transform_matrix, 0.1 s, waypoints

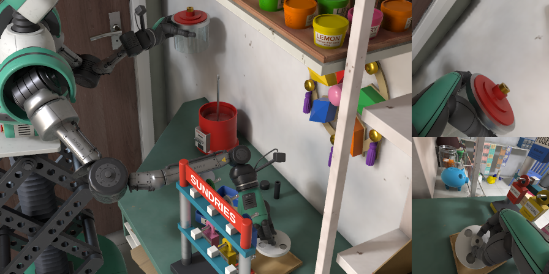R 544 -573 82, 39 -15 -91, -38 -93 -1, 9, tips 14 30 124, 15 63 125, 7 44 64, -10 42 57, -22 41 52. L 528 132 356, 99 -10 -11, -10 -100 0, 96, tips 14 15 122, 20 -111 120, 3 -110 125, -13 -110 120, -29 -104 103. Base. Camera 72 -1568 1147, 24 79 -57, 96 -29 0
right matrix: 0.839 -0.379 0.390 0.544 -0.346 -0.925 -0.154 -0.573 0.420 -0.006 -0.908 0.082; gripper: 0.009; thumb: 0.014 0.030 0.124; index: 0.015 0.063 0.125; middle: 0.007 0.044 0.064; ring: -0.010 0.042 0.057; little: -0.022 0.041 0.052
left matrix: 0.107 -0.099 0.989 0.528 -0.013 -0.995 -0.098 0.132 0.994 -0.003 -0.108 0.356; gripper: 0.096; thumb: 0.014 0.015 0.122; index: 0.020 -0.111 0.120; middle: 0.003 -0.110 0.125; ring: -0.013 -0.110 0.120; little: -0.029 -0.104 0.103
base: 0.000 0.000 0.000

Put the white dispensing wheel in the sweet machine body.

right matrix: 0.889 -0.196 0.413 0.552 -0.180 -0.981 -0.078 -0.518 0.420 -0.005 -0.907 0.131; gripper: 0.000; thumb: 0.016 0.044 0.120; index: 0.017 0.047 0.120; middle: 0.007 0.044 0.063; ring: -0.010 0.044 0.056; little: -0.022 0.042 0.051
left matrix: 0.106 -0.104 0.989 0.526 -0.014 -0.995 -0.103 0.132 0.994 -0.003 -0.107 0.357; gripper: 0.095; thumb: 0.015 -0.012 0.127; index: 0.021 -0.105 0.123; middle: 0.005 -0.093 0.126; ring: -0.013 -0.105 0.121; little: -0.029 -0.101 0.105
